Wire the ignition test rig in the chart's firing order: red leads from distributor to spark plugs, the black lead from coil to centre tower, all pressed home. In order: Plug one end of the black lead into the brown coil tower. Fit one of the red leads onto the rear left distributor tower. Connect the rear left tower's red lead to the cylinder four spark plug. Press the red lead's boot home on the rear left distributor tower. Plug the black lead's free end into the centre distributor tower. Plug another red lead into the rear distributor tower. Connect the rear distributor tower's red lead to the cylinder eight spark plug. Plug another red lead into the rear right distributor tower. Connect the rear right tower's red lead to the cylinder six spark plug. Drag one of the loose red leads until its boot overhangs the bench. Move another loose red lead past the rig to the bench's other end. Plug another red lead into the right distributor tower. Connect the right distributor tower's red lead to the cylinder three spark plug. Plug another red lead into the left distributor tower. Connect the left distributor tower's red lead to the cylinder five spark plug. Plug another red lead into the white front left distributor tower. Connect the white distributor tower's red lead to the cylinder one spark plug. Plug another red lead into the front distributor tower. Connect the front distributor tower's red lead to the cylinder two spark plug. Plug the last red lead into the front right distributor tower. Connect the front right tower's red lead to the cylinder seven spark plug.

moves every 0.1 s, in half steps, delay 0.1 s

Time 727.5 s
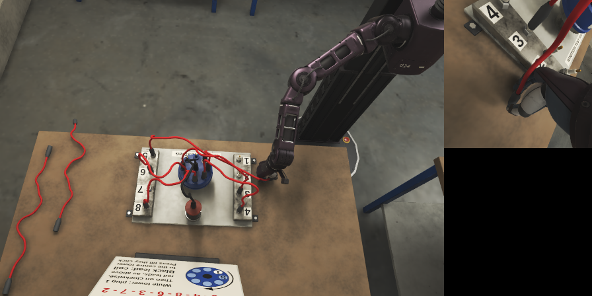C564 R570802366548588501412548502031t513517604i520561605m505561605r492533555l482533550e585721424

hold
Rt501513500i498493500m498492501
Rt501515500i499493501m498492502
Ri499492500m498492501
Rt501507500i499492500m500490499
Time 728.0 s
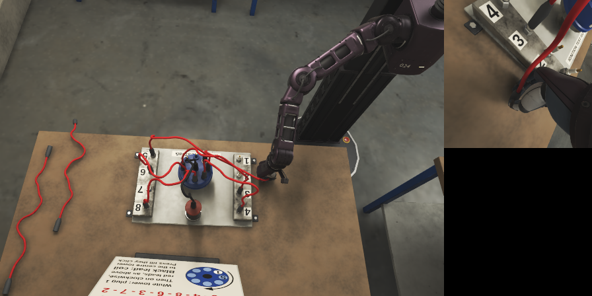C564 R570802366548587502413548502014t513528605i519555606m503555607r492533555l482533550e585721424

Rt500508499i499492500m500489498
Rt500513497i499492500m501489498
Rt500519494i499492499m501487496
Rt500522492i499489497
Rt498523492
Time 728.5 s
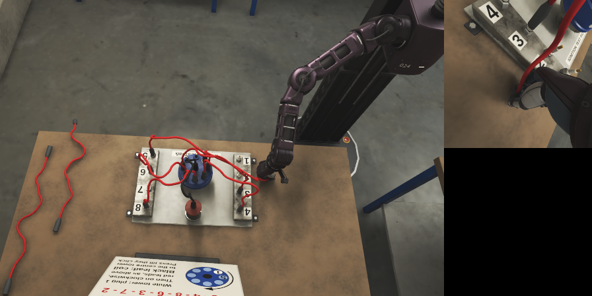C564 R570802366548588501412548502010t514528606i518551608m503550608r492533555l482533550e585721424

Rt497523491
hold
hold
R504472502497498501500
R504440502493496506500
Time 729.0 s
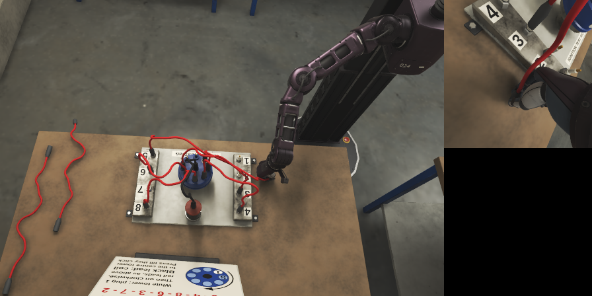C564 R570801366548587502413548502010t513528606i518551607m503550608r492533555l482533550e585721424

R503412503485490513500
R503404503478484521500
R505404504472482523500
R504412506471482524500
R493430521473482525500
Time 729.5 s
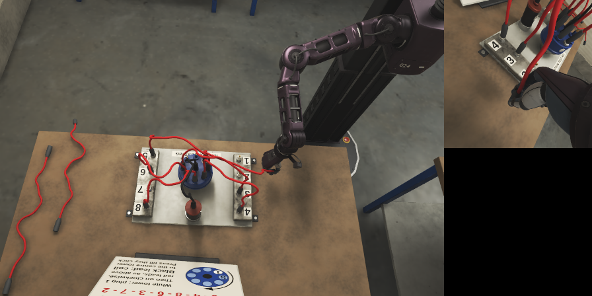C564 R570781366536593491407534485010t512529606i518551607m503551609r492533555l482533550e576710436

R478448538475482526500
R465470554475482526500
R456488563475484526500
R446498566474484528500
R438502560476484529500
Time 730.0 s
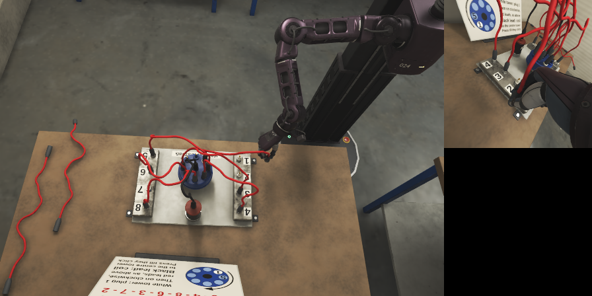C564 R560772378514595472406504465010t512529606i518551607m502551609r492533555l482533550e570694456

R421506543480486524500
R411512526485490518500
R423526511493496510500
R443538505
R473532501
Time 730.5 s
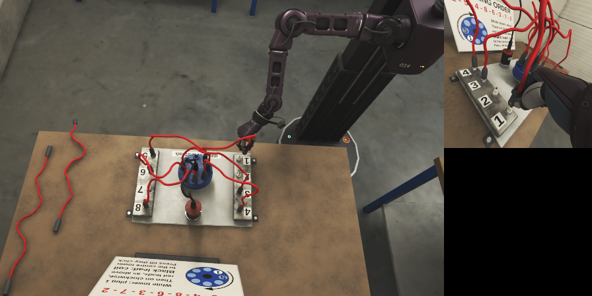C564 R541777384505593463410488459010t511529606i518550607m502551609r492533555l482533550e570694459

R492516499
R500506500
R500502500
hold
hold
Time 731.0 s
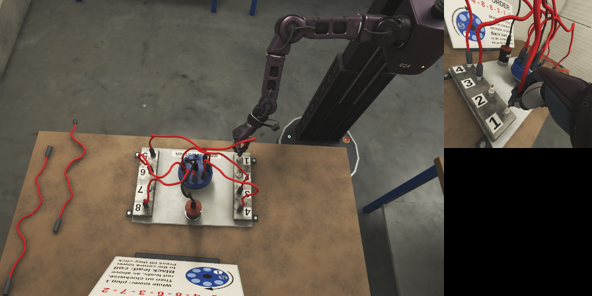C564 R539779384504593463410488459010t511529606i518550607m502551609r492533555l482533550e570695457

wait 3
R503500499
hold
hold
R503498499
hold
hold
R503512499500500496500
R503524497500500491500
R503526499501500492500
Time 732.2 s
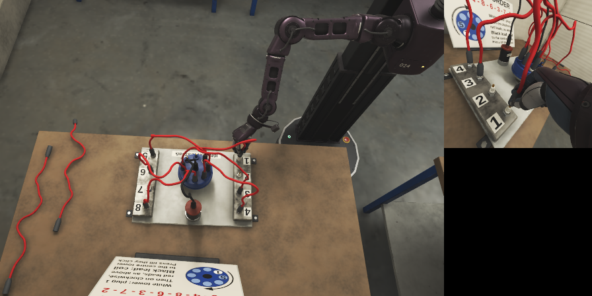C564 R540781384506593463409489459010t511529606i518550607m502551609r492533555l482533550e570696457

R502518501
R504510502501500498500
hold
R503500499
R501502498
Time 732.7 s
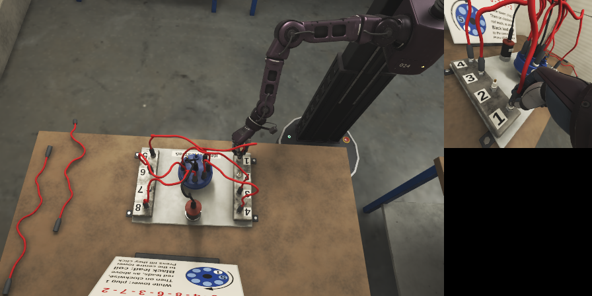C564 R540785384509593463409493459010t511529606i518550607m502551609r492533555l482533550e570699455

hold
hold
hold
hold
hold
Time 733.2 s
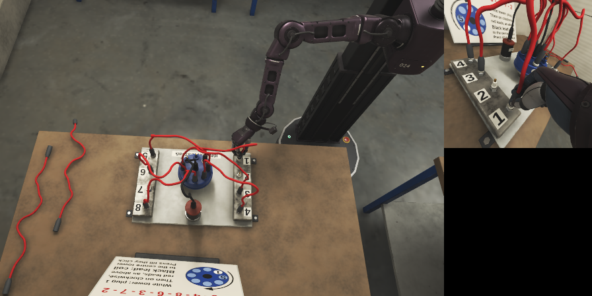C564 R540785384509593463409493459010t511529606i518550607m502551609r492533555l482533550e570699455

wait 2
R501498498496500498500
R502500501494500495500
R503508499
R503518497
R506524496
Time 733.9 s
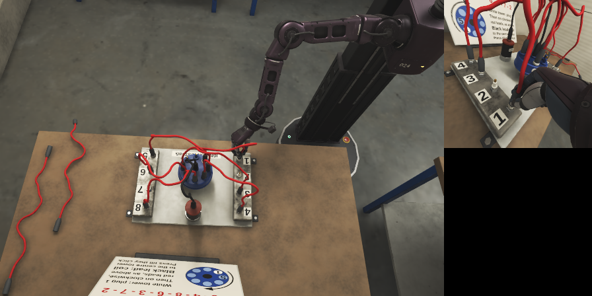C564 R540786384511591461409493459010t511529606i518550607m502551609r492533555l482533550e570699455

R506528496
R505524498
R505520498501498498500t498509497
Rt499512496
Rt500517494
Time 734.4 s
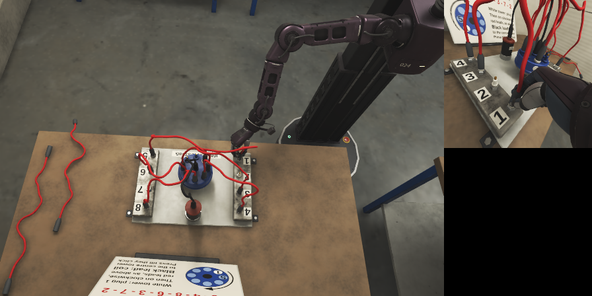C564 R539788384511591460409493459010t511527606i518550607m503550608r492533555l482533550e571702454

Rt501522491
Rt502525489
R508510497t502528487
R503502497
R502498496
R501494498
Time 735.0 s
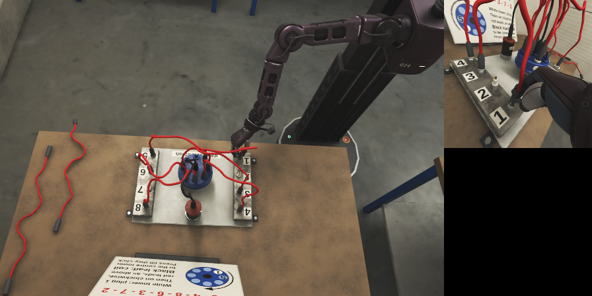C564 R540788384511591460409493459010t511529605i518551607m502552609r492533555l482533550e571701454

R501492498
hold
hold
R503496499t498504500i499492498m501489496
R503494503t499501500i500497499m500496499
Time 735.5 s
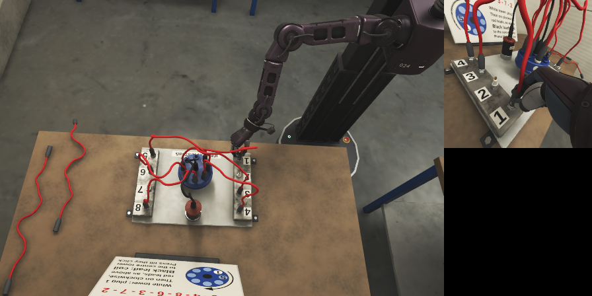C564 R540788384512591461409494459010t511528605i518551607m502552609r492533555l482533550e571701454

R506474527t500500499i500501500m500501500
R512452551t501499499i499504500m500504500
R534442566t501496499i499504499m499505499
R560452562t501486500i499511497m500514498e501442551
R564464547t501490500i501510498m502510497e504456544
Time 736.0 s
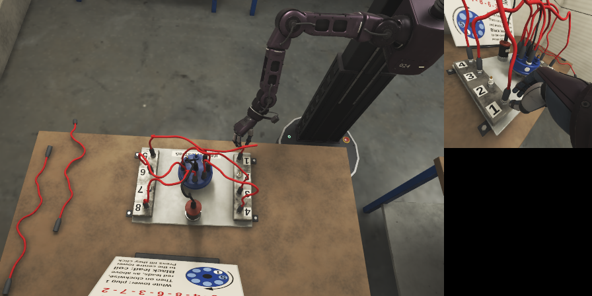C564 R545778394511591460409493459022t511523605i517558607m502558608r492533555l482533550e570689463

R555474534i502506499m503505498e505468533
R535484520i502500500e503480517
R517492510i502499500e502488505
Ri501499500m501499499e501496498
R502502501
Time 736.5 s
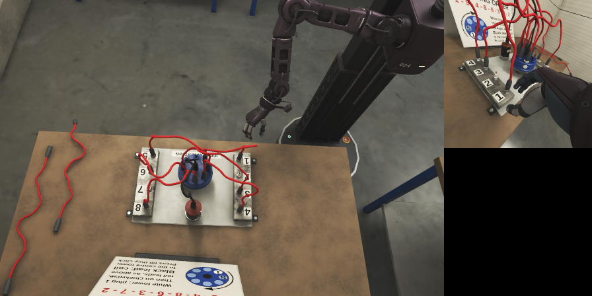C564 R553774399511591460409493459034t512516604i519563606m504563606r492533555l482533550e571684468

hold
hold
R503500499
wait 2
R503480512
R503460528502500501500e508466530
R502450534513498506500e512452532
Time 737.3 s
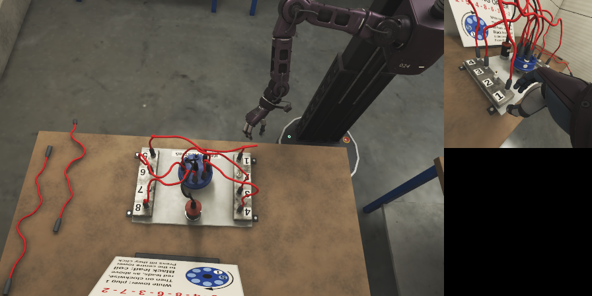C564 R553772401511591461409494459034t512516604i520563606m505562605r492533555l482533550e572680470

R504454530524494511500e512450517
R505458524532490512500
R504462520536488512500
R504464520537488510500
R504464520535488509500
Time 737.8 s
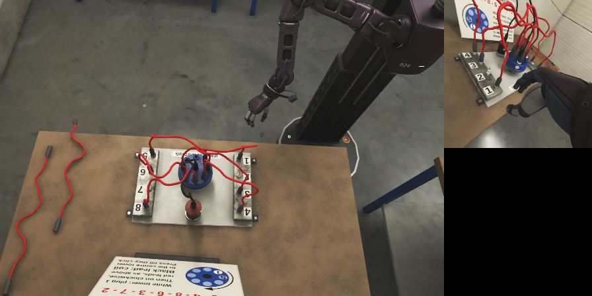C564 R553763408505598479412495453034t512516605i520563606m505562605r492533555l482533550e574669471

R504462521534488507500
R505462522532488506500
R504474515523492504500
hold
hold
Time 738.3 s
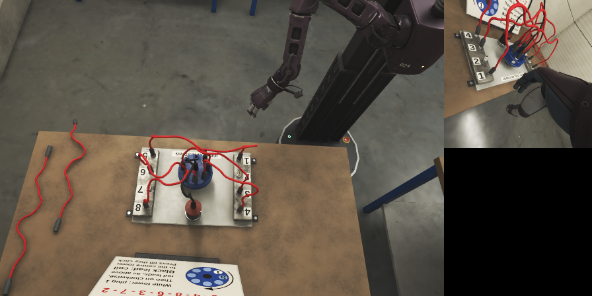C564 R553754414500600507417504444034t512516605i520563606m505562605r492533555l482533550e580654462

hold
hold
hold
hold
R503498499 B500498500
B500494500
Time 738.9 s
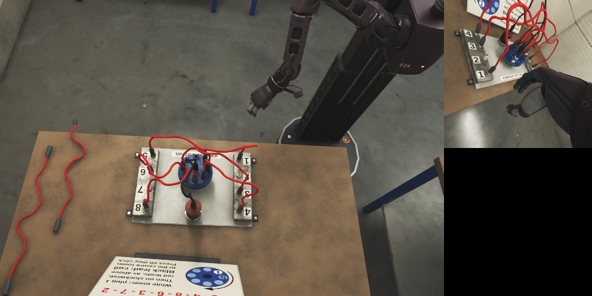C564 R553754414500600507417504444034t512516605i520563606m505562605r492533555l482533550e580654462

B500490500
B500485500
B500481500
B500477500
R503500499 B500473500
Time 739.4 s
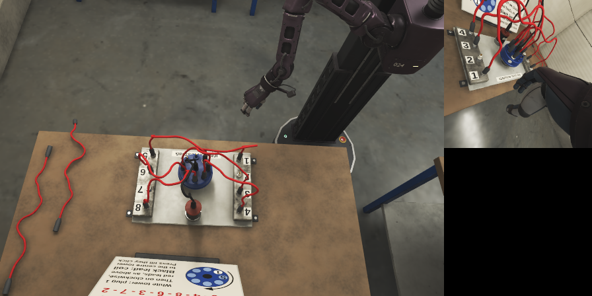C564 R544754414500600507417504444034t512516605i520563606m505562605r492533555l482533550e571654462

B500469500
B500465500
B500462499
B500458499
B500455500
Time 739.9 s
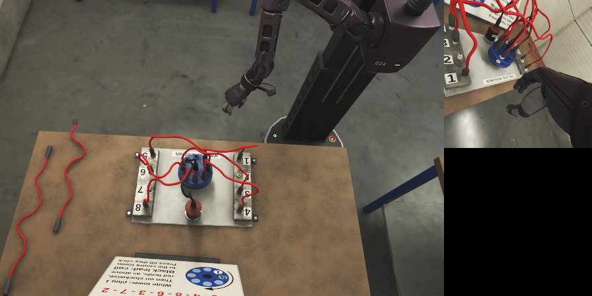C564 R525754415500600507417504445034t512516605i520563606m505562605r492533555l482533550e552654463

B500452500
B500450500
B500447500
B500445500
B500443499
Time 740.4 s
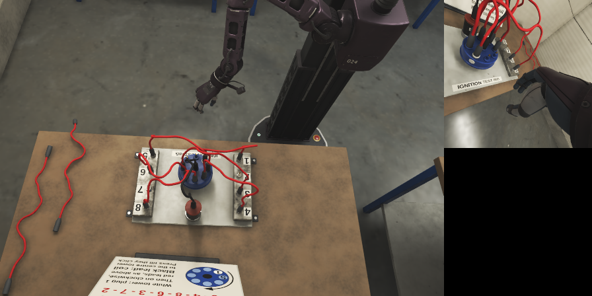C564 R498754415500600507417504445034t512516605i520563606m505562605r492533555l482533550e525654463

B500440499
B500439500
B500438500
B500437500
B500437500
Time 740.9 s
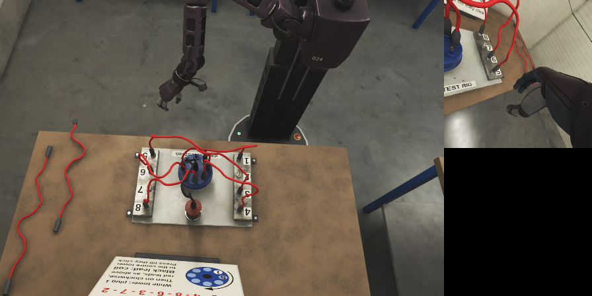C564 R469754416500600507417504445034t512516605i520563606m505562605r492533555l482533550e500654464

B500436500
B500438499
B500437499
B500437500
B500438500
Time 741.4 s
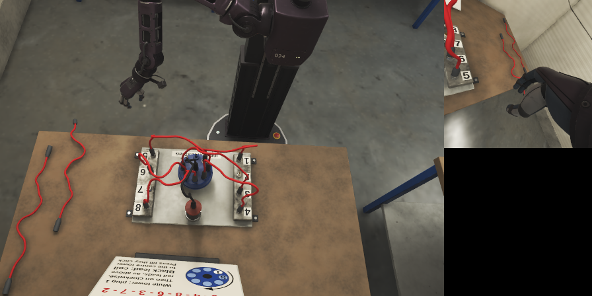C564 R432754417500600507417504445034t512516605i520563606m505562605r492533555l482533550e459654464

B500440500
B500441500
B500443500
B500445499
B500447499
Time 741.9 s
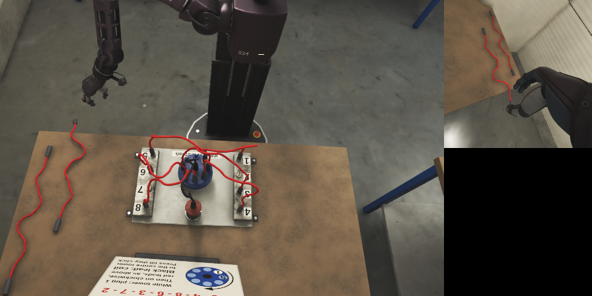C564 R404754417500600507417504445034t512516605i520563606m505562605r492533555l482533550e434654465

B500450500
B500453500
B500456500
B500459500
B500462500
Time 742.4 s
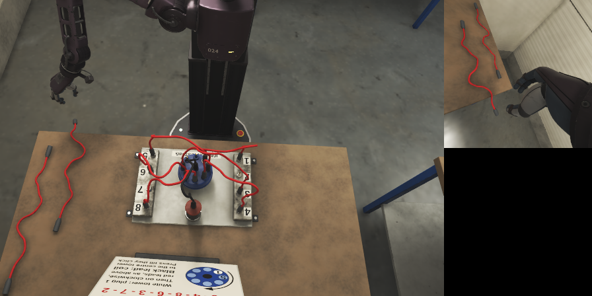C564 R378754418500600507417504445034t512516605i520563606m505562605r492533555l482533550e408654466

B500466500
B500469500
B500473500
B500478500
B500482499
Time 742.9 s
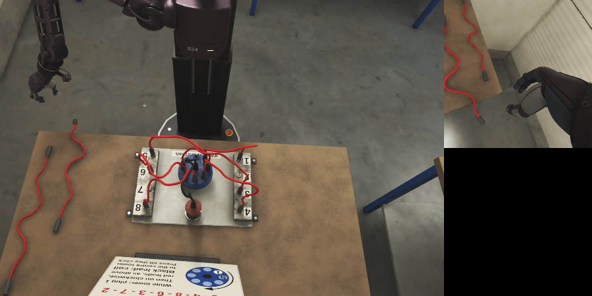C564 R360755418500600507417504445034t512516605i520563606m505562605r492533555l482533550e388654466

B500486499
B500490500
B500495501
hold
hold
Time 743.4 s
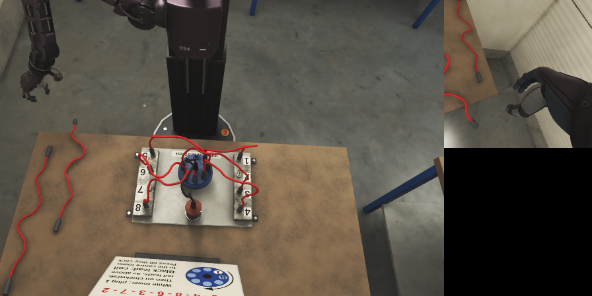C564 R356754418500600507417504445034t512516605i520563606m505562605r492533555l482533550e384654466

R492538518510496502500
R477580536521492503500
R468606547528490502500
R468608547531488503500
R471604544531488503500
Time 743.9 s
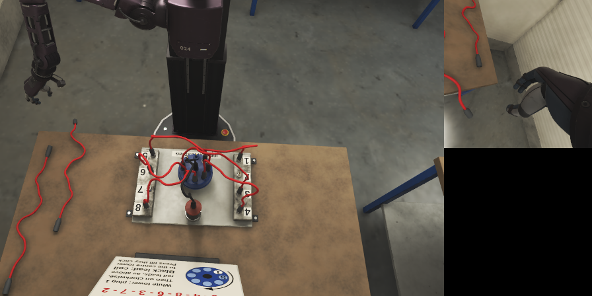C564 R351770426498598521420511442034t512516605i520563606m505562605r492533555l482533550e379663463

R477604542534488502500
R488608532532486501500
R503608517530488501500
R521600503524490500500
R527580493520492500500
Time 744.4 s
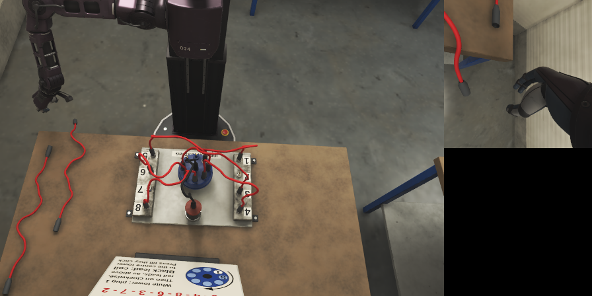C564 R348799434494587548426529439034t512516605i520563606m505562605r492533555l482533550e374694461

R522548490511494500500
R512524492
R503508497
R501504498500500500500
R500500500
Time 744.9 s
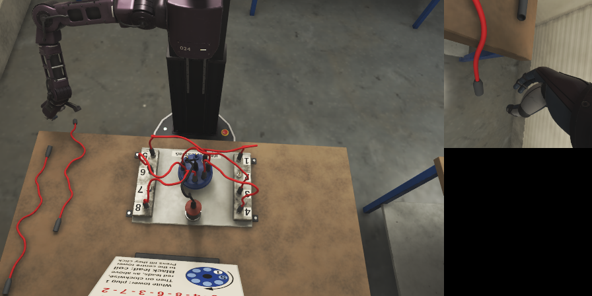C564 R351806433492585552428532438034t512516605i520563606m505562605r492533555l482533550e375704462

hold
hold
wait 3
R500500500
hold
hold
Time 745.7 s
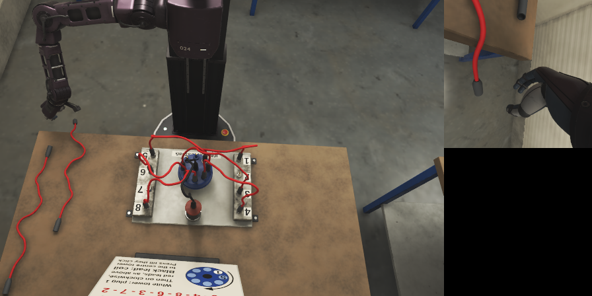C564 R351806433492585552428532438034t512516605i520563606m505562605r492533555l482533550e375704462

R502498501
hold
R519508497498502504500
R551526494494506508500
R567542488491510509500
R555548485490508508500
R538544484493506506500
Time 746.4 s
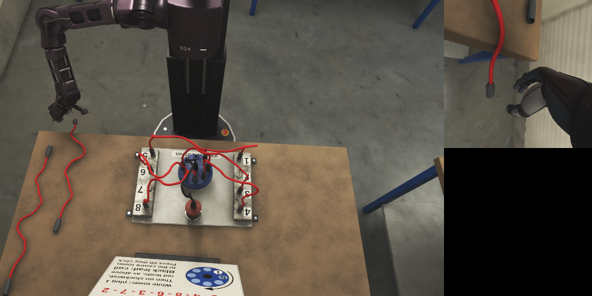C564 R359812432491586549424526440034t512516605i520563606m505562605r492533555l482533550e377713463

R526538486
R521526488
R512512492
R505504498
R499502502
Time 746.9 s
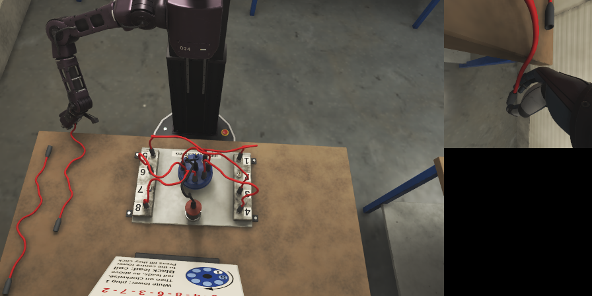C564 R364819429490587548423523441034t512516605i520563606m505562605r492533555l482533550e379720463

R499502502
hold
hold
hold
R499504502504500500500
R497508503507502499500
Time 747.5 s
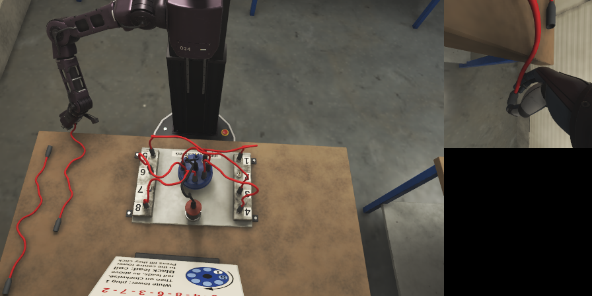C564 R364819429490587548423523441034t512516605i520563606m505562605r492533555l482533550e379720463

R497508501
R503504499
R503502499
R500502500
hold
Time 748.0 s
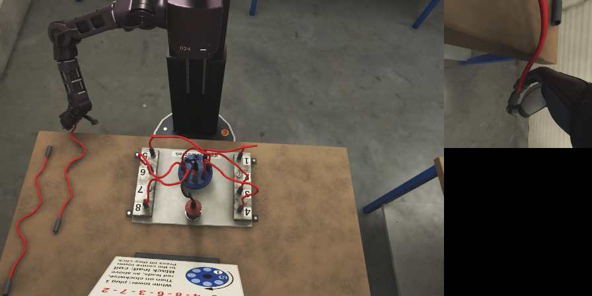C564 R363821430491586550422526443034t512516605i520563606m505562605r492533555l482533550e380722462

hold
hold
Rt502513500i498492501m498491501
Rt502516500i499492501m498492502
Ri499492501m498492502
Ri499491500m500490499
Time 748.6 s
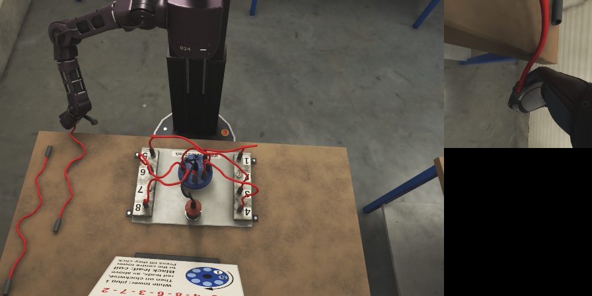C564 R363821430491586550422526443016t514528605i518556607m503556607r492533555l482533550e380723462

Rt500506499i499491499m500489498
Rt500510498i499488498m501488497
Rt500516495i499487496m501487495
Rt500522493m501486494
Rt500527490i499490497
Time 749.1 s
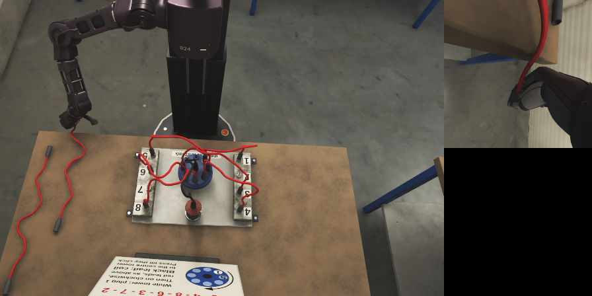C564 R363821430491586550422525443010t514526606i518550607m503549607r492533555l482533550e380723462

Rt499530488m501488494
hold
hold
hold
hold
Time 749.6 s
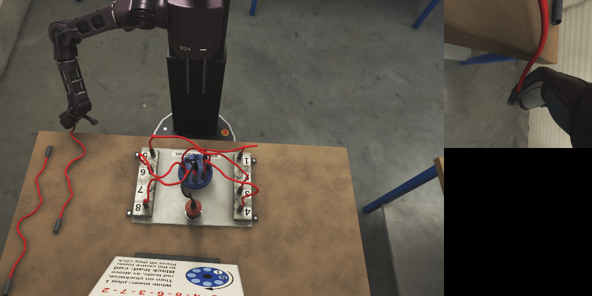C564 R363821430491586550422525442010t513529606i518553608m503551608r492533555l482533550e380723462

hold
hold
hold
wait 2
Rt498502499i499493498m501492496
Rt500501500i500499500m500499500
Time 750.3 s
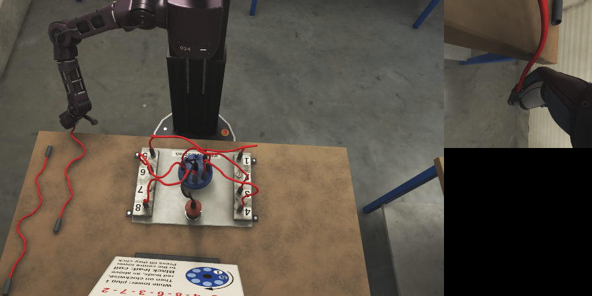C564 R363821430491586550422525442010t512529606i518552608m504551608r492533555l482533550e380723462

Rt500499500i500502500m500502500
Rt501499499i499505500m499505500
Rt500494499i499511500m500508499
Rt500488498i500515498m501513497
Rt500491499i502506498m501507498
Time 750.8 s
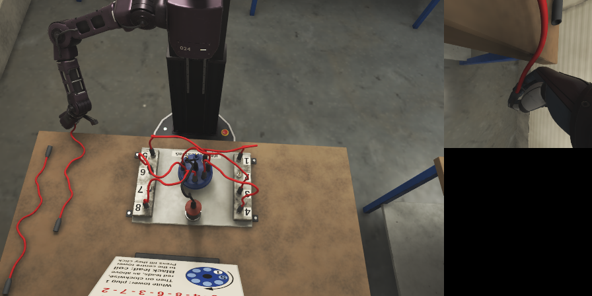C564 R363821430491586550422525443022t513523605i517560608m503557607r492533555l482533550e380723462

Rt500496499i502499498m501502498
Ri502496499m501498500
Rt500501500i501497500
hold
hold
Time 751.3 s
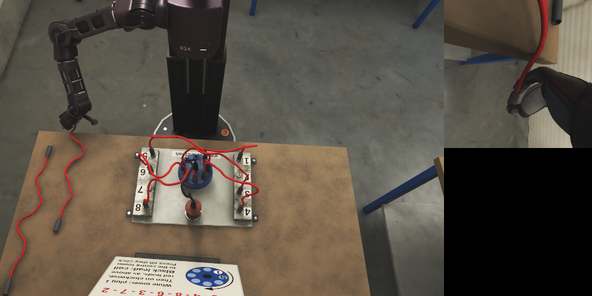C564 R363821430491586550422525443031t513518604i520561606m505561606r492533555l482533550e380723462

hold
hold
hold
hold
R502502501501502498500
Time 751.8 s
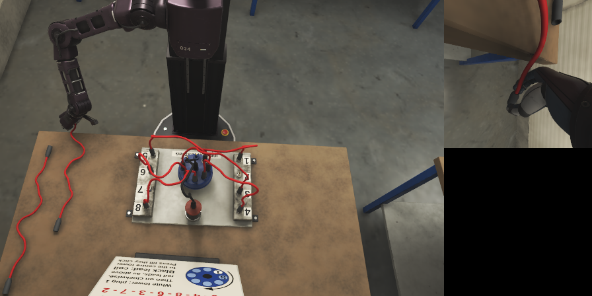C564 R363821430491586550422525443031t513518604i520561606m505561606r492533555l482533550e380723462

R504506502502504495500
hold
hold
hold
Rt501512500i498492500m498490500
Rt501515500m498492501
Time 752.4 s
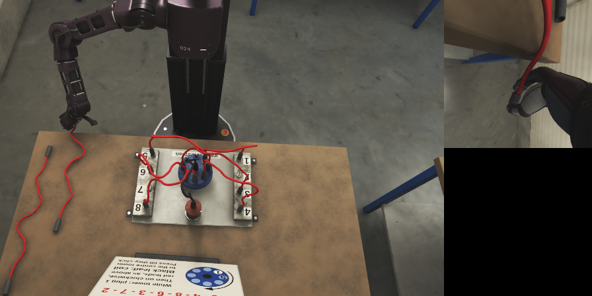C564 R363822430494586551422528444030t513518604i520561606m505561606r492533555l482533550e380723462

Ri499492500m499491500
Rt501507500i500492500m500490499
Rt500510499i500492500
Rt500516496i500492499m500489498
Rt500521494i499491499m501487496
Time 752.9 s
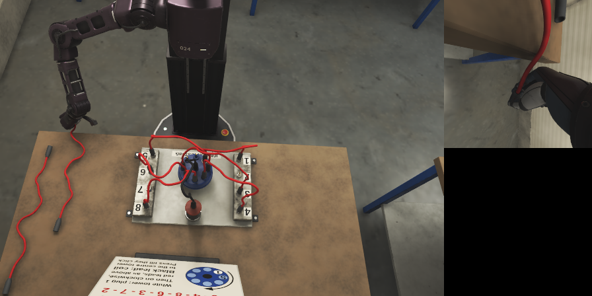C564 R363822430494586551422528444012t514527606i518551607m503551607r492533555l482533550e380723462

Rt500523492i499489498m501487495
Rt499522492i499489497
Rt498521492
hold
hold
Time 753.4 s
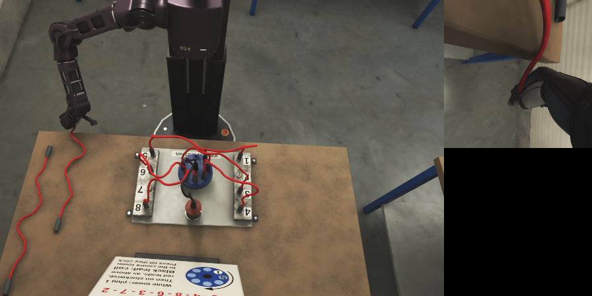C564 R363822430494586551422528444010t513528606i519550607m502551608r492533555l482533550e380723462

hold
hold
R502474501491500496500
R499450502479502493500
R498432504472502489500
